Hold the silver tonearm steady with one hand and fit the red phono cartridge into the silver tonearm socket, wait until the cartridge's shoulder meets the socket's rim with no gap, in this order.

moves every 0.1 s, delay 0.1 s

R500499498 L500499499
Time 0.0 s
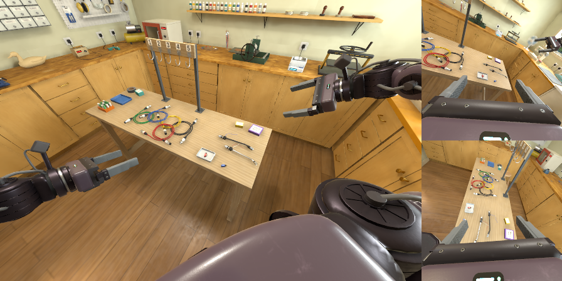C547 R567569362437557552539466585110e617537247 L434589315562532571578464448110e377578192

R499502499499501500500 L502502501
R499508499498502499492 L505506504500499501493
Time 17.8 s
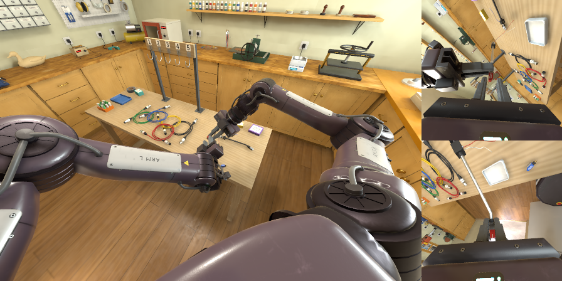C547 R498616362436577496554541426011e595567313 L495610354498522597428567483022e434541279

R505503498503496498500 L495488484499497495530e479514497
R508506498504494497500 L496488488498496492500e478519497
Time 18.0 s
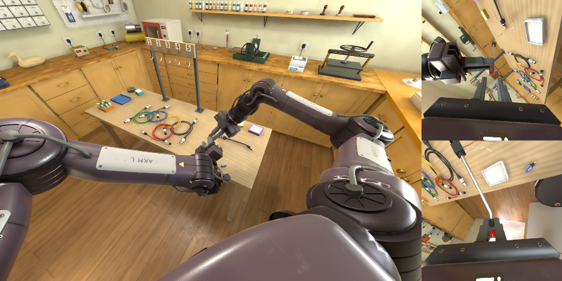C547 R498617362437578495556541428011e595567313 L494608350497523597430569482030e431542278

R512509498505491496500 L497489491498496491523
R517511498507488495500 L498491494498497493500
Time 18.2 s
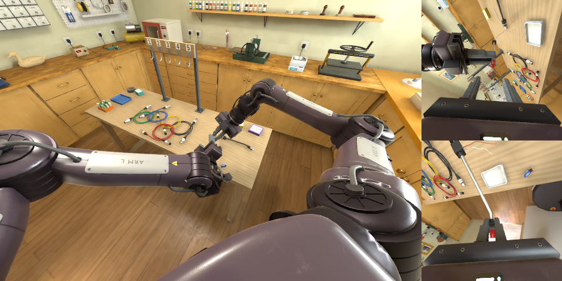C547 R501619362440579494561542433011e596566313 L493605348496525597435573478058e425546278

R520513498508487494500 L499494496499498495500
R520514498508486493500
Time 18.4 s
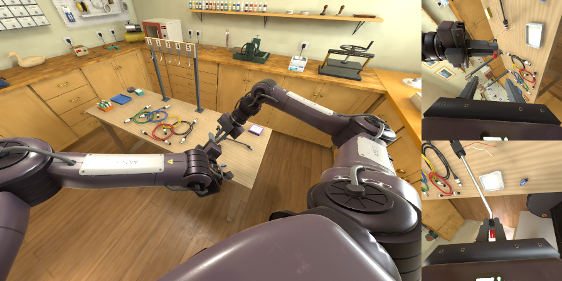C547 R505622362443582493569543442011e596566313 L493604347495527596439576476060e422550277

R520514498508486493500
R519513498508486493500
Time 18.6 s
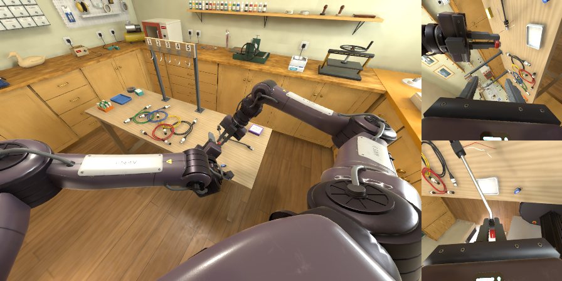C547 R509625362449585492577542452011e596566313 L493604347495527596440576475060e421551277

R519513498508486493500
R520512498508486494500
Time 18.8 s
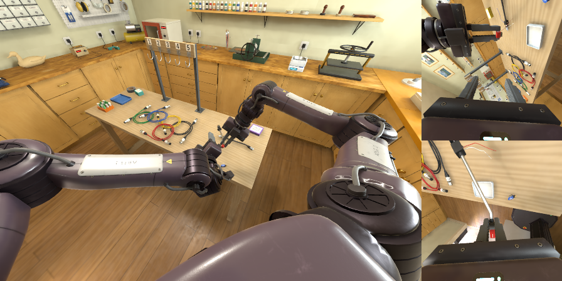C547 R514628361454588492584540464011e596565313 L492603347495527596440576476060e421551277

R520512498508486494500
R520512499509486493500
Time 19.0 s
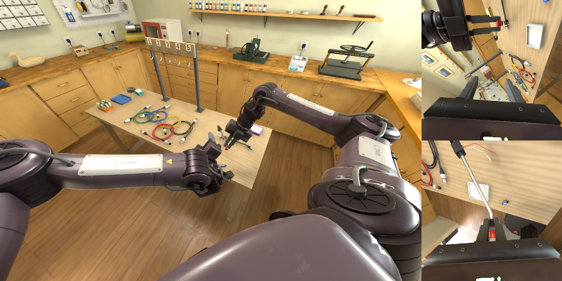C547 R518631361459591493589538476011e597565312 L493603347495527596440576476060e422551277

R519512499509485493500
R519511498508485494500
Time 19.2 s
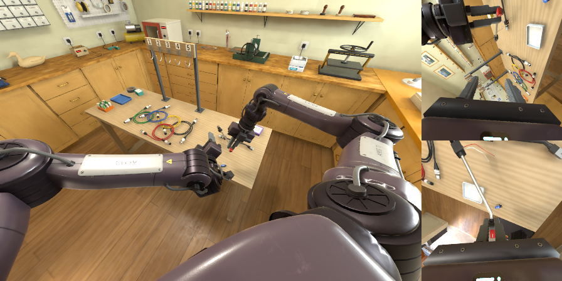C547 R523634362464593495593535489011e597565312 L492603347495527596440576476060e421551277

R519510499508486494500
R520508500508487494500
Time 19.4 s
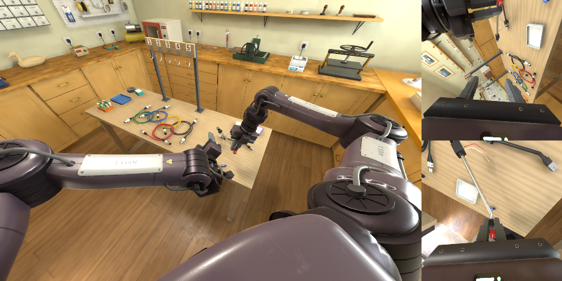C547 R527637362469595496595531502011e598564311 L493603347495527596440576476060e422551277

R520507499508486494500
R519507499508486493500
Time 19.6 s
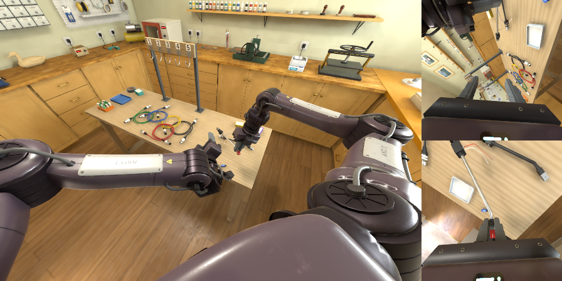C547 R532639362474597499596526513011e600563310 L493603347495527596440576476060e422551277

R519507499508486493500
R519507500508486494500
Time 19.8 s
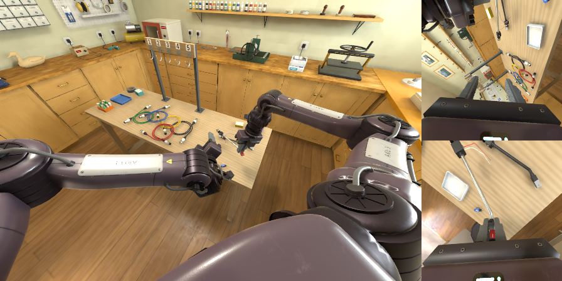C547 R536641362479598502595520526011e601562309 L492603347495527596440576476060e421551277

R519508499508486494500
R518511499508488495500
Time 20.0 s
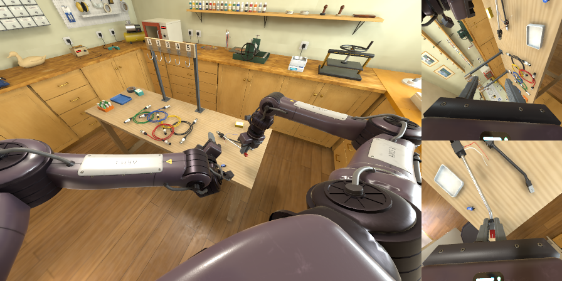C547 R540643362483598506592513537011e602561307 L492603347495527596440576476060e421551277

R516515500507490496500
R514520500505492496500
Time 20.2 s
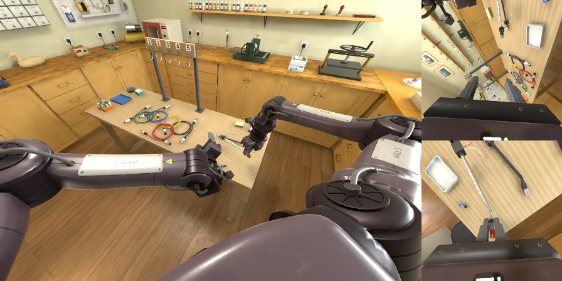C547 R544646362486599510589508546011e604560305 L492603347495527596440576476060e421551277

R512524499503494497500
R510526499503496498500 L499499499
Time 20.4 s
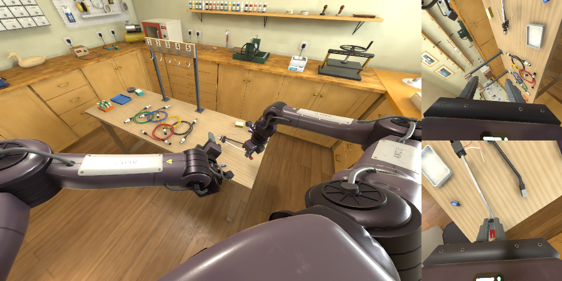C547 R547651363489599512586503551011e605560304 L492603347495527596440576476060e421551277

R509526499503497499500
R507523499502497499500
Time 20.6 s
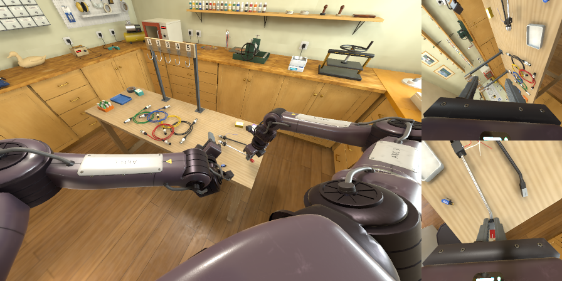C547 R550657363490598514584501554011e605561304 L492603347495527596440576476060e421550277

R505519498
R502514498501499500500
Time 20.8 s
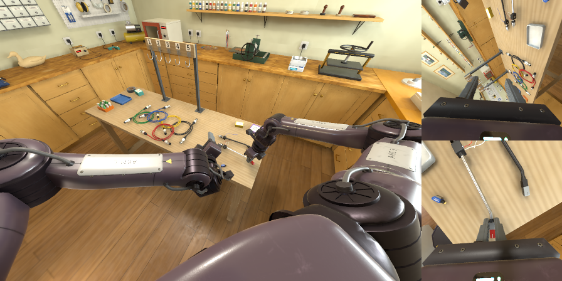C547 R551663363490598515583500555011e605562304 L492603347495527596440576476060e421550277

R501510499
R499506499
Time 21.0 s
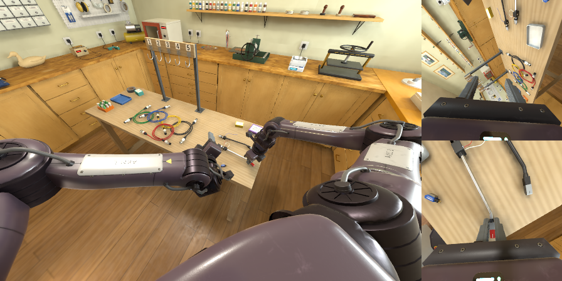C547 R552666363490598515583500556011e605563304 L492603347495527596440576476060e421550277

R499503498
R500501498
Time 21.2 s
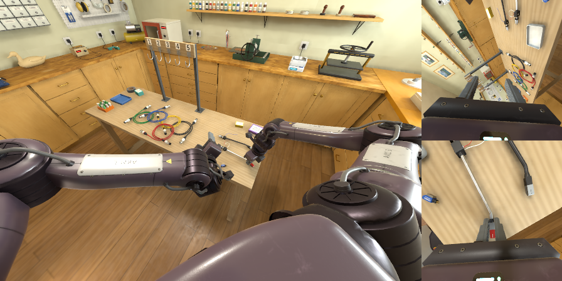C547 R551667363489598516583500556011e604563304 L492603347495527596440576476060e421550277

hold
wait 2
R500500498499500499519
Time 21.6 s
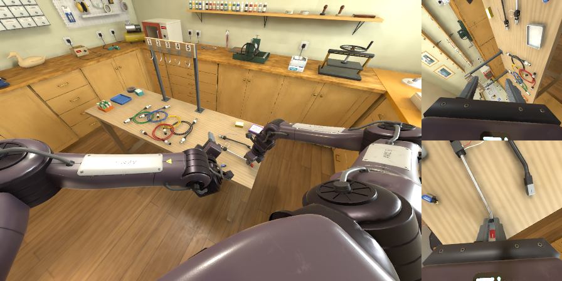C547 R552667363489598516583500556011e605563304 L492603347495527596440576476060e421550277

hold
hold
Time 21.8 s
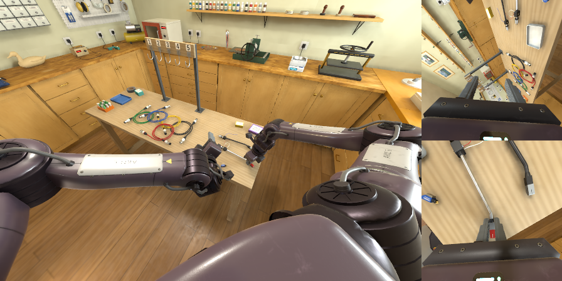C547 R552667363490598515583500556012e604564304 L492603347495527596440576476060e421550277

R500499499
R500497500
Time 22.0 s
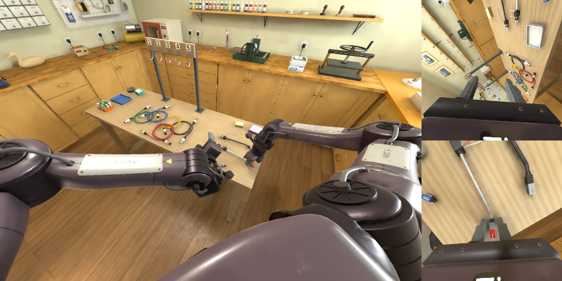C547 R552667362490598515583500556031e604564304 L492603347495527596440576476060e421550277

R500493499
R500489497501500500500
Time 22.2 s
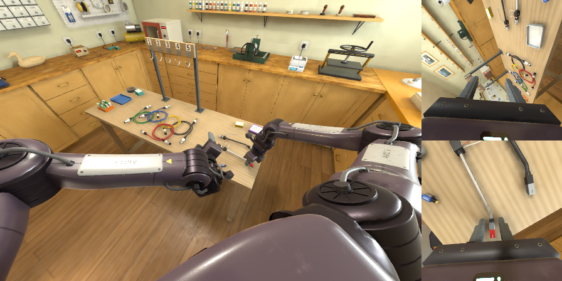C547 R552667363490598515583500556030e604563304 L492603347495527596440576476060e421550277

R499482495502500500500
R498476491504500499509
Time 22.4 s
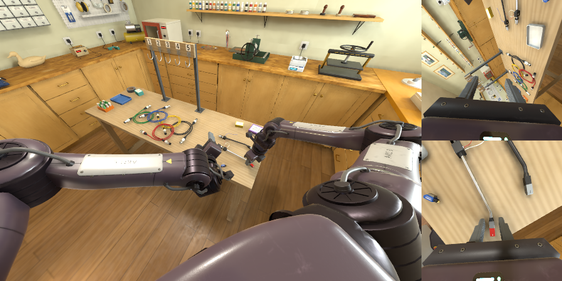C547 R552665362490598515583500556030e605562304 L492603347495527596440576476060e421550277

R498473485508500499500
R497472480512500498519
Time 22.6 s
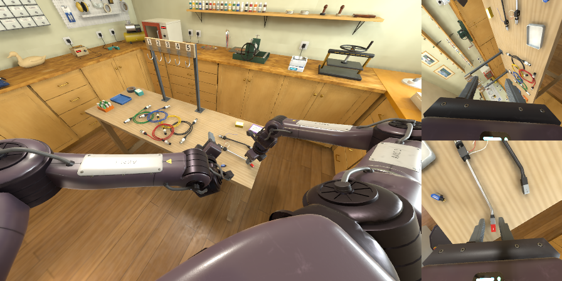C547 R551660361491598518583498556030e607559301 L492603347495527596440576476060e421550277

R496473476515500497500
R495475474517500498511
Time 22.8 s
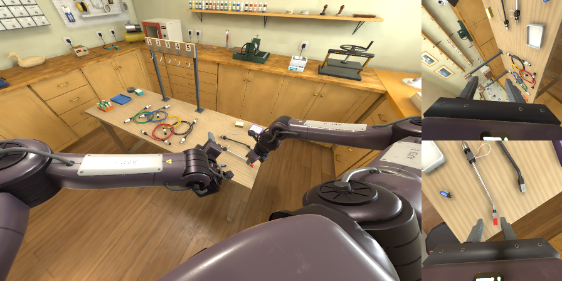C547 R551654357492596527583492555046e610554297 L492603347495527596440576476060e421550277

R496477474517500498500e509478478
R496479477515500498503e507484480
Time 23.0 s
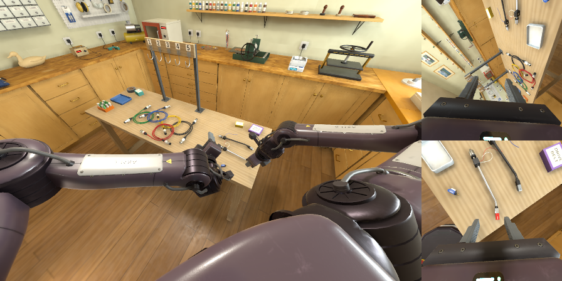C547 R550648351494592539583483554057e612547292 L492603347495527596440576476060e421550277

R497484484510500499500
R498490489506500499500
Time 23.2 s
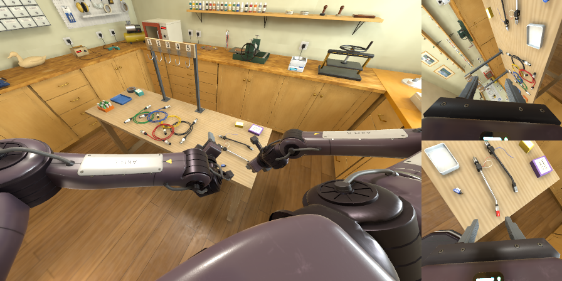C547 R549644346495587550582475551060e614544287 L492603347495527596440576476060e421550277

R499496494503499499500
hold
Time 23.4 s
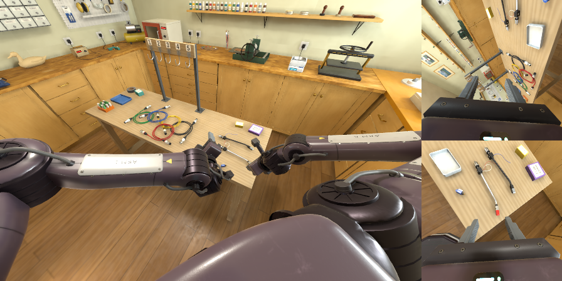C547 R549641344496584554582472550060e614542285 L492603348495527596440576476060e421550277

hold
R499499499
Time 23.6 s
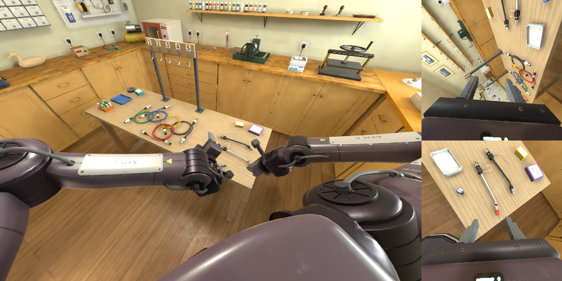C547 R549641344496584555582471550060e615541285 L492604347495527596440576476060e421550277

hold
hold
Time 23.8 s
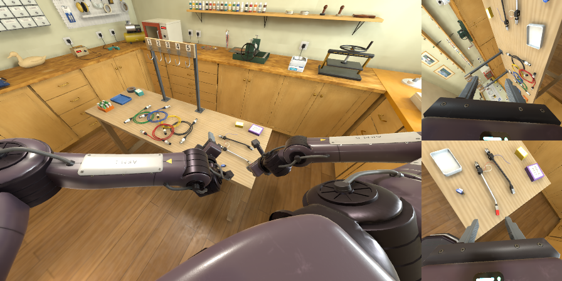C547 R549641344496584555582471550060e615541285 L492604347495527596440576476060e421550277

hold
hold
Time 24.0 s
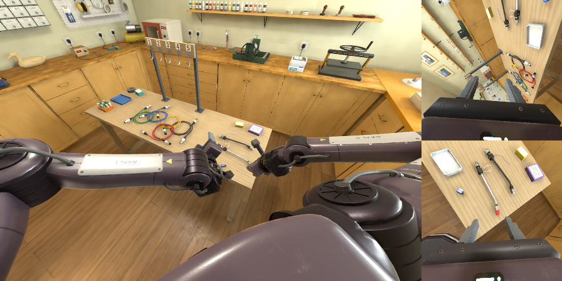C547 R549641344496584555582471550060e615541285 L492603347495527596440576476060e421550277

hold
hold
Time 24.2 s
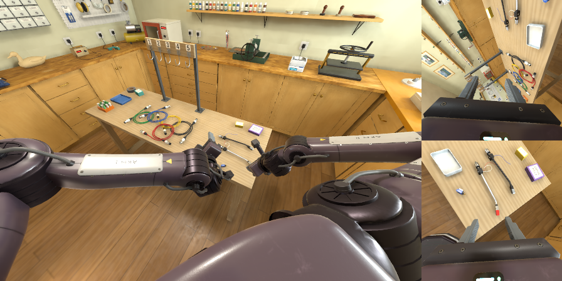C547 R549641344496584555582471550060e615541285 L492604347495527596440576476060e421550277

hold
hold
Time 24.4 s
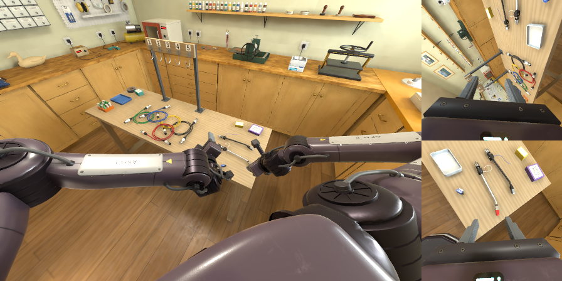C547 R549641344496584555582472550060e615541285 L492604347495527596440576476060e421550277

hold
hold
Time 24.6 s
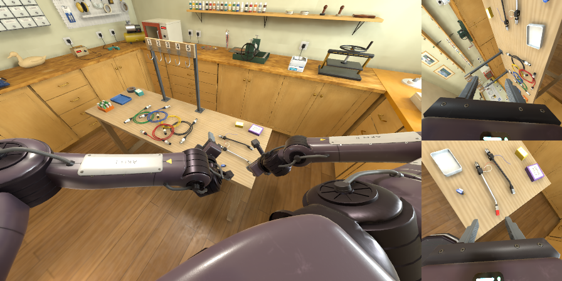C547 R549641344496584555582472550060e615541285 L492604347495527596440576476060e421550277

hold
hold
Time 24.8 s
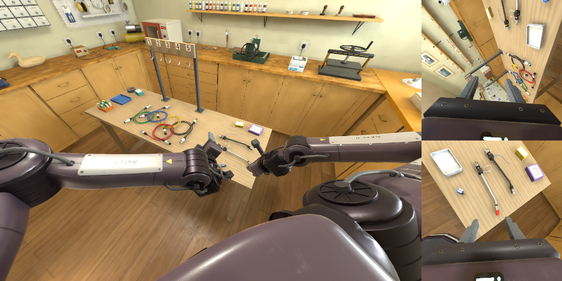C547 R549641344496584555582472550060e615541285 L492604347495527596440576476060e421550277

hold
hold
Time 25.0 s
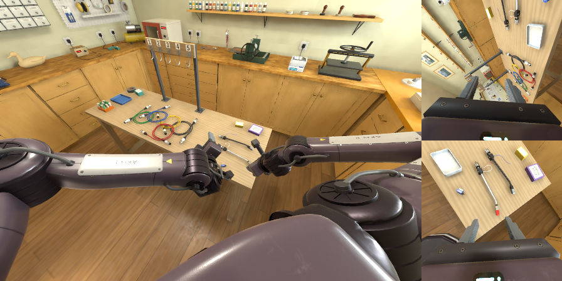C547 R549641344496584555582472550060e615541285 L492604347495527596440576476060e421550277

done
